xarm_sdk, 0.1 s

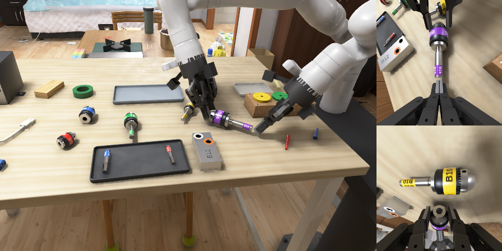R 613 -31 36, -37 37 -85, -49 -86 -16, 35. L 478 43 35, 56 -2 -83, -47 -83 -30, 0. Camera 707 609 413, -5 -83 -56, -100 3 5
right.set_servo_cartesian([613.4, -30.9, 36.1, -169.5, 29.9, -24.7])
right.set_gripper_position(345)
left.set_servo_cartesian([477.7, 43.2, 35.4, -159.8, -28.4, -39.8])
left.set_gripper_position(0)

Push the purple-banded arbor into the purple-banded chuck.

right.set_servo_cartesian([612.7, -30.8, 35.3, -169.6, 29.8, -24.7])
right.set_gripper_position(12)
left.set_servo_cartesian([480.6, 42.4, 36.9, -159.8, -28.4, -39.8])
left.set_gripper_position(2)
